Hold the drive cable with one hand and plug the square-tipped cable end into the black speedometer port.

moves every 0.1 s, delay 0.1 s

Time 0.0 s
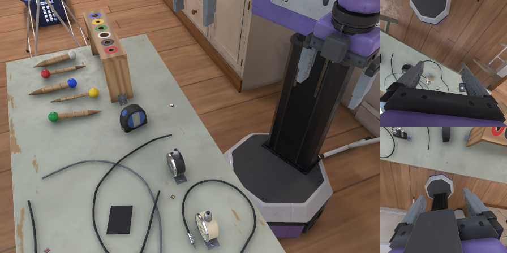C545 R499601447500600500431500572094e486536529 L560599371500600500569500428094e636521396

hold
B505500502
B517500506
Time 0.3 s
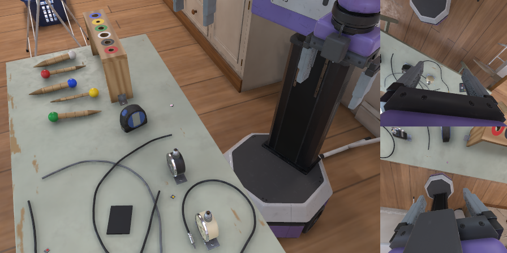C545 R499601447500600500431500572094e486536529 L560599371500600500569500428094e637521396

B533500511
B547501516
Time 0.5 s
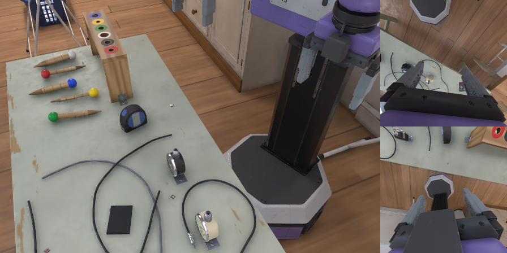C545 R498600445499600499430500572094e484536527 L559598369499600499570500429094e635521395

B557501519
B560501520
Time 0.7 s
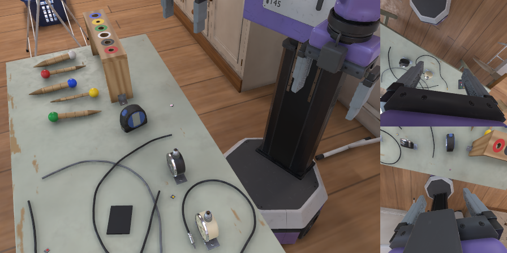C545 R491600435500600500428500570094e477536519 L554599361500600500572500430094e631521390

B557501518
B547501517
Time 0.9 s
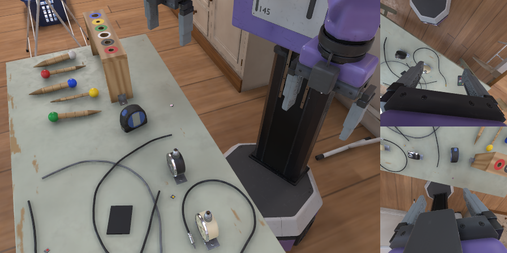C545 R483601423500600500427500568094e468536507 L548600350500600500573500432094e625521382

B534500511
B517500505
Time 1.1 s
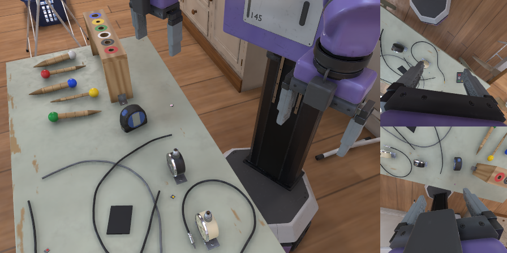C545 R478601413500600500425500566094e460536497 L545600343500600500575500434094e621521376

hold
hold
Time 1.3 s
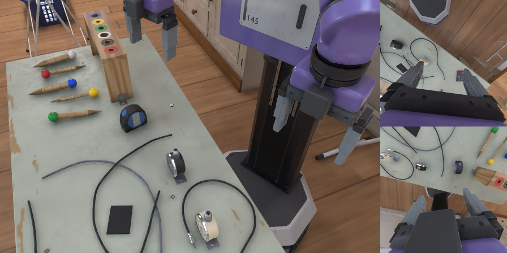C545 R477601411500600500425500566094e457536493 L544600341500600500575500434094e618521373

hold
hold
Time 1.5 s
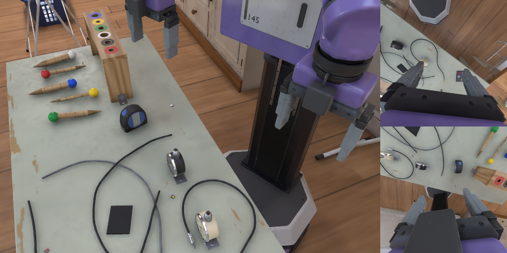C545 R478600412500600500425500566094e457536492 L545599342500600500575500434094e619521373

hold
hold
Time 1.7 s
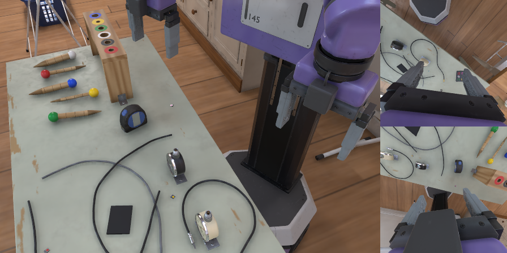C545 R478601412500600500425500566094e457536493 L545599342500600500575500434094e619521373

hold
hold
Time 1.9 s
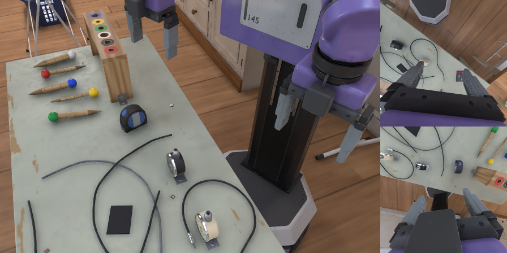C545 R477601412500600500425500566094e457536493 L544599341500600500575500434094e619521373

L494505500499496500470
L484512498499492499460
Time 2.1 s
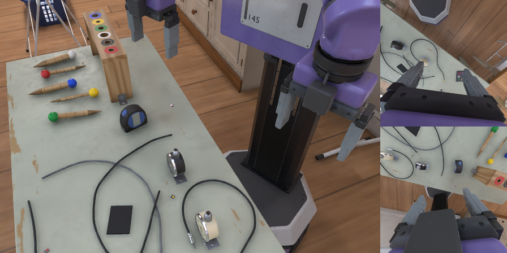C545 R478601412500600500425500566094e457536493 L545599342500600500575500434088e619521373

L469523497498484498461
L456531497497477498461
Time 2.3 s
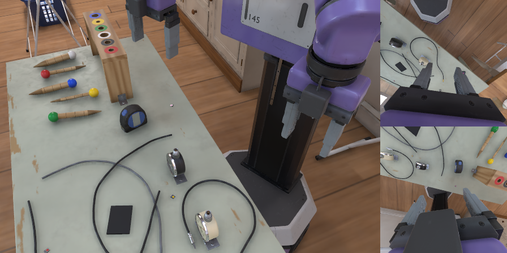C545 R478601412500600500425500566094e457536493 L542601341500600499579499439039e616520373

L447538497497471497500
L443542496496468497500
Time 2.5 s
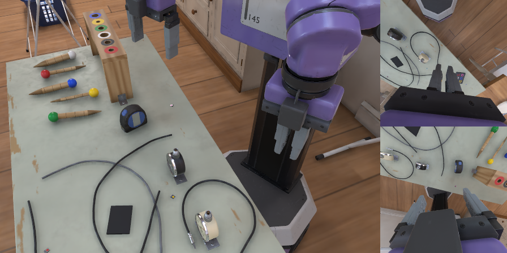C545 R478601412500600500425500566094e457536493 L534607341503600498587497450015e607520373

L442543496497467497500
L441544496497467497500e423529501
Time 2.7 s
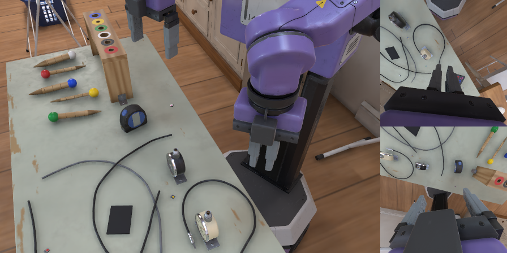C545 R478601412500600500425500566094e457536493 L524614340506600497594493468015e593521373

L441544497497468496500e427538500
L442544497497468496500
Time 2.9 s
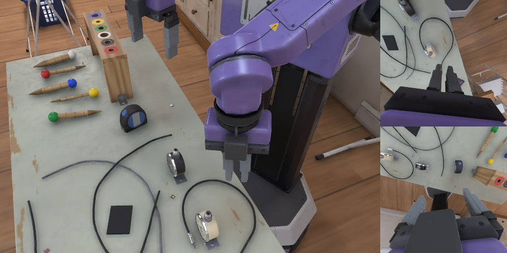C545 R478601412500600500425500566094e457536493 L514621339509600497599491487015e579525373

L443544497498469496500
L447544498498470497500
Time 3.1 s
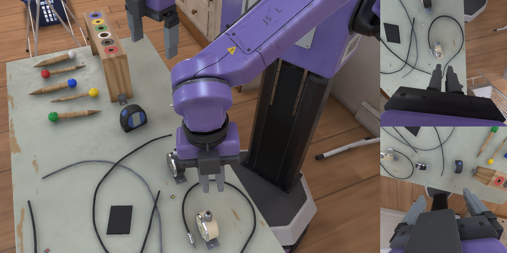C545 R478601412500600500425500566094e457536493 L505629339513599497599487505015e567533373

L460544499499477498500
L474544500499484499500
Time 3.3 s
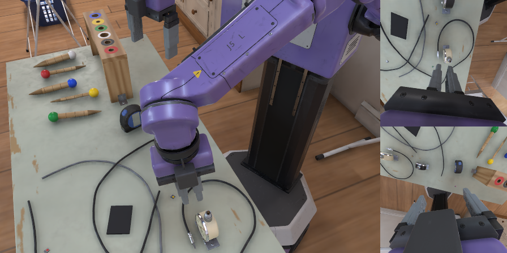C545 R477601412500600500425500566094e457536493 L496636338516599499596485523015e556543373

L490544500499491500500
L500544499499496500500
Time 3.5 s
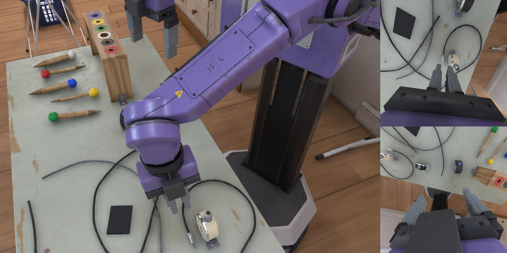C545 R477601412500600500425500566094e457536493 L491644339517599501594484531015e551552373

L506544499
L507541499
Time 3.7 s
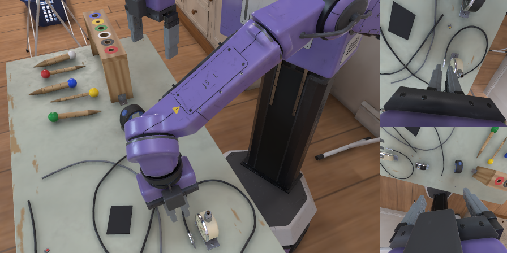C545 R478601412500600500425500566094e457536493 L492652338517599501593484533015e548557372

L506533500
L504523500
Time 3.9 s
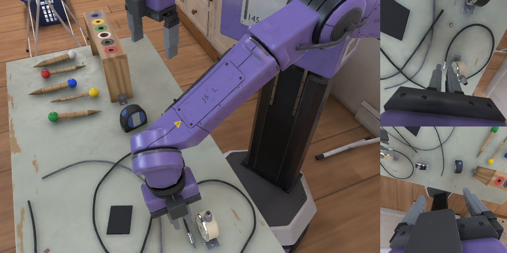C545 R478601412500600500425500566094e457536493 L493659338517599501593484533015e547560372

L503512500
L501505500
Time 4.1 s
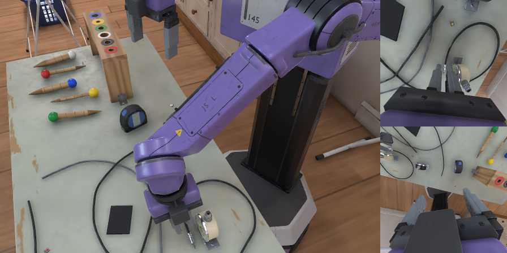C545 R477601412500600500425500566094e457536493 L494663338517599500593484533015e547562371

hold
hold
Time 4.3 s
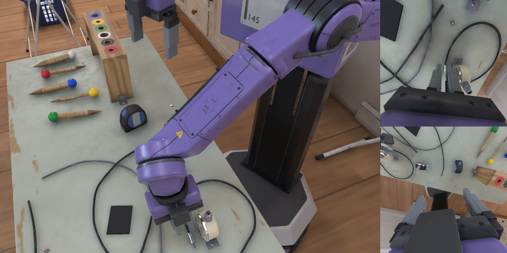C545 R478601412500600500425500566094e457536493 L494663338517599500593484533015e547563371

hold
L501501500500499500500
L503502500500497500500
L504504500500496500500
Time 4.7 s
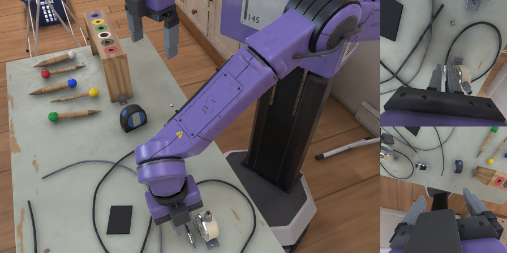C545 R478601412500600500425500566094e457536493 L494663338517599500593484533015e547563371

L504505500
L503506500
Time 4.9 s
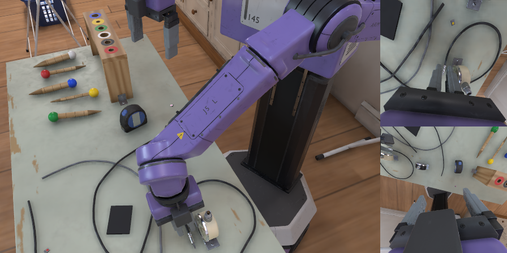C545 R478601412500600500425500566094e457536493 L494664338517599501592484535015e547563371

L503506501
L503506501
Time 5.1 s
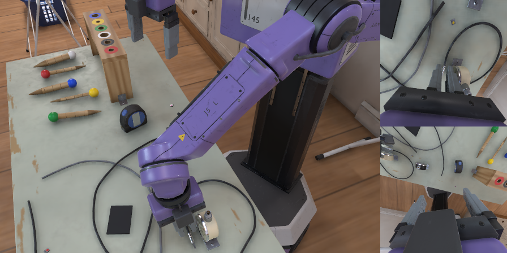C545 R478601412500600500425500566094e457536493 L495665338517599501592484536015e547563371

L503506501
L503506501
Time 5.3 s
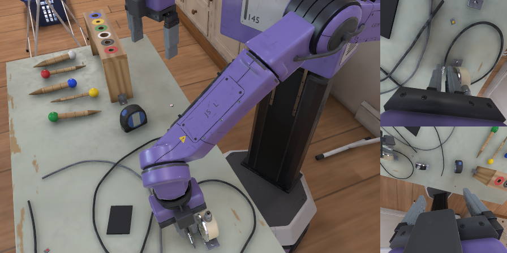C545 R478601412500600500425500566094e457536493 L495666339517599501592484536015e547563371

L502506501
L502506501
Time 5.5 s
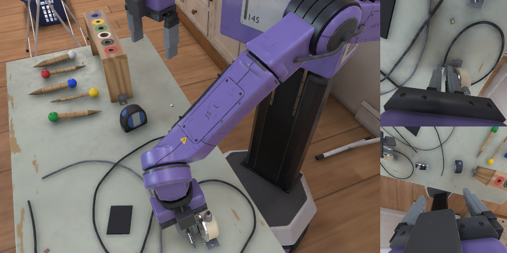C545 R478601412500600500425500566094e457536493 L496667339517599501592484536015e547564371

L501506500
L501506500
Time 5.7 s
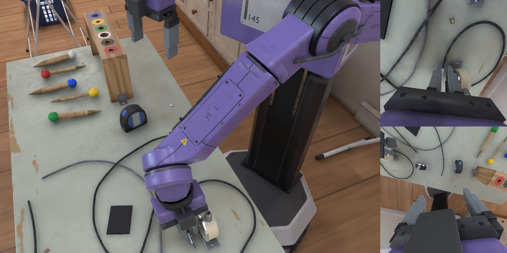C545 R478601412500600500425500566094e457536493 L496668339517599501592484536015e547564371

L500506500
L500505500
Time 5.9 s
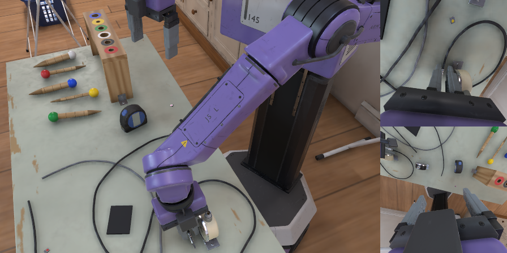C545 R478601412500600500425500566094e457536493 L496669339517599501592484536015e546565371

L500505500
L500504500
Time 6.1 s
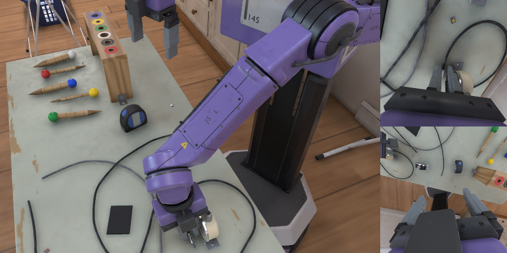C545 R478601412500600500425500566094e457536493 L496670339517599501592484536015e546566370

L500504500
L500500500
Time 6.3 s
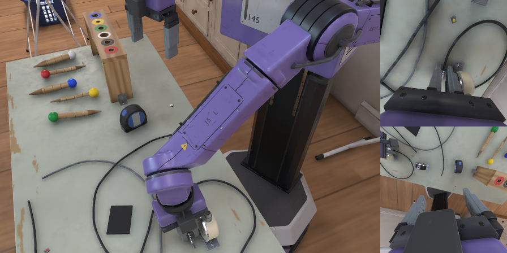C545 R478601412500600500425500566094e457536493 L496671339517599501592484536015e546566370

hold
hold
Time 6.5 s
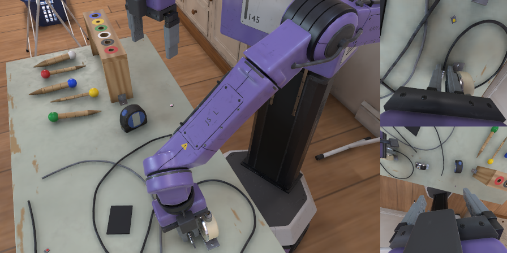C545 R478601412500600500425500566094e457536493 L496671339516599501592485536015e546566370

hold
hold
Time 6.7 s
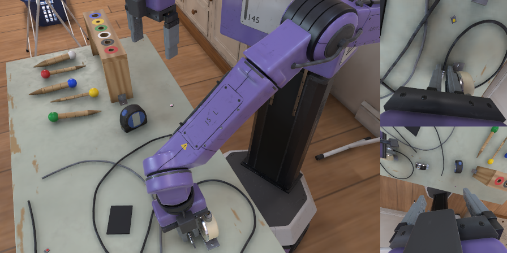C545 R478601412500600500425500566094e457536493 L496671339516599501592484536015e546566370

hold
L499501499499500504500
L498501498497500507500
L498501498496500509500
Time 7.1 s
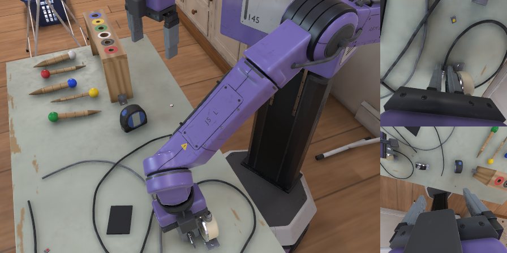C545 R478601412500600500425500566094e457536493 L496671339516599501592485536014e546566370

L498501498496500508500
L499501499498500506500
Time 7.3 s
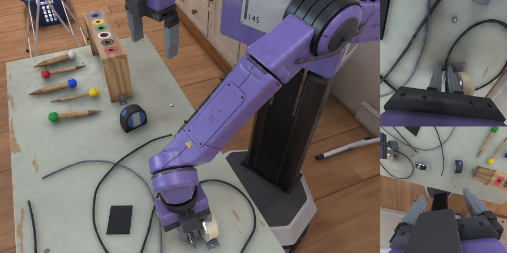C545 R478601412500600500425500566094e457536493 L496671339510599498593491537015e547563371

L499501500499500503485
hold
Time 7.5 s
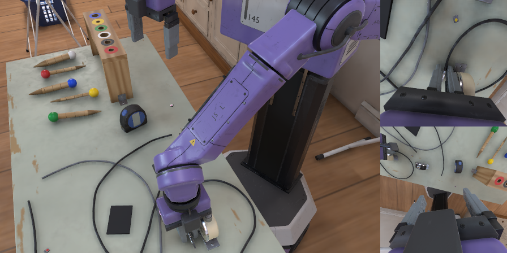C545 R478601412500600500425500566094e457536493 L496671338506600496593495537015e547561371

hold
hold
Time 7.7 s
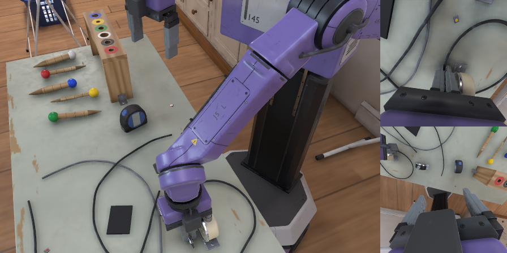C545 R478601412500600500425500566094e457536493 L496671338505600496593496537006e548561371

L500499500
L499493499
L497485499
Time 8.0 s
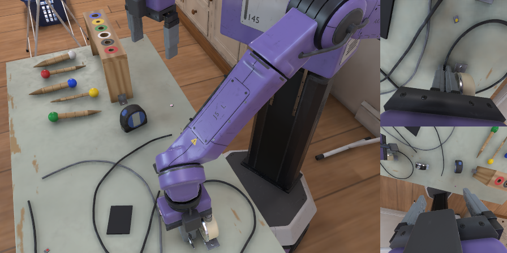C545 R478601412500600500425500566094e457536493 L496671338505600496593496537006e548561371

L495473500502498501500
L493464503504495503500
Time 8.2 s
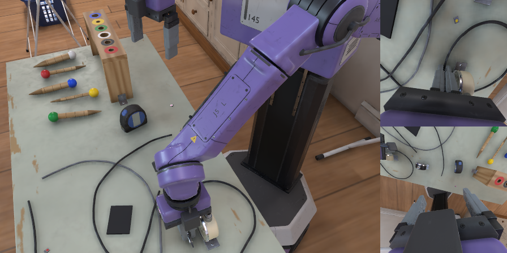C545 R477601412500600500425500566094e457536493 L495668338505600496593496537006e548560371

L492463508508490505500
L492467513511486507500
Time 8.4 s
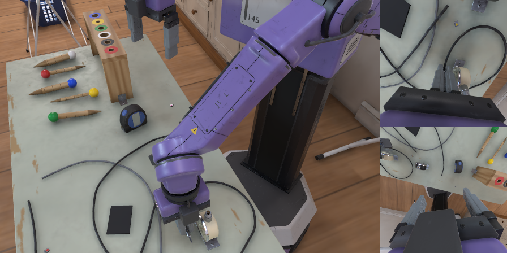C545 R477601412500600500425500566094e457536493 L494662338503600499592497540006e549556371

L492473517514483509500
L491475518515481510500
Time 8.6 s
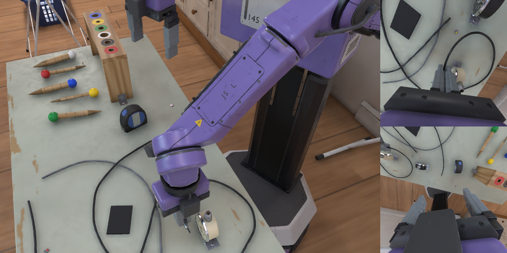C545 R478601412500600500425500566094e457536493 L492657341499600505588498547006e552553370

L491477519516480511500
L491476519516480511500
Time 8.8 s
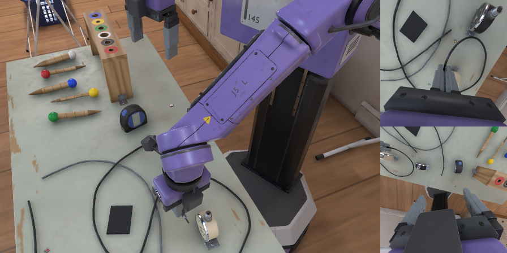C545 R478601412500600500425500566094e457536493 L491652344492599514582499557006e555550369

L491477519516481512500
L490476518515481513500
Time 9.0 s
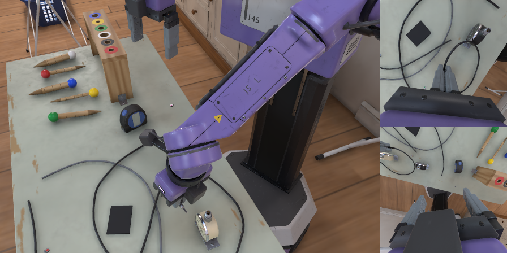C545 R478601412500600500425500566094e457536493 L489648347483596521575499566006e559547366

L490477518514480514500
L491479518512480514500
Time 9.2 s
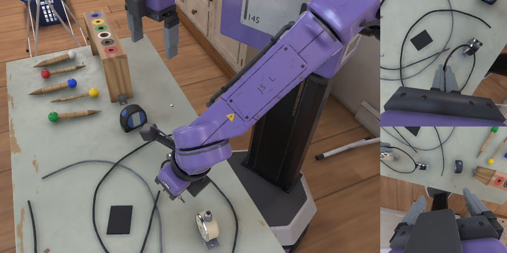C545 R478601412500600500425500566094e457536493 L487645350473593527567498574006e563545364

L494483520511480515500
L496488521510481516500
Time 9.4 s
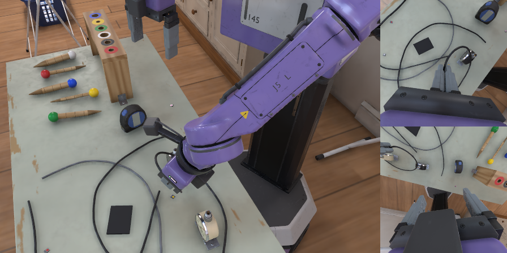C545 R478601412500600500425500566094e457536493 L486641354462588529558498582006e567542362

L499493524509481517500
L500496524508480517500
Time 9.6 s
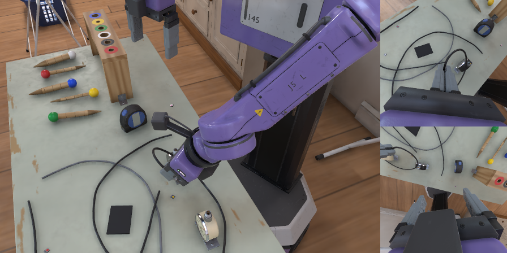C545 R478601412500600500425500566094e457536493 L485639357451582529548498588006e573540360

L502497525506480518500
L502498525505480518500
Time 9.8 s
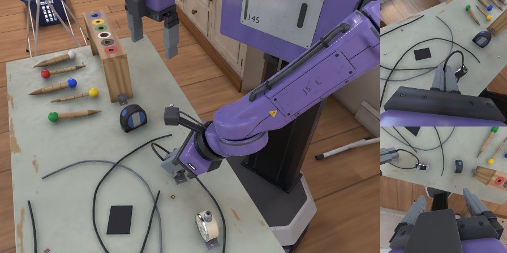C545 R478601412500600500425500566094e457536493 L485638361439575526538498593006e579541356

L502497525503481519500
L503497524503480519500e546566460
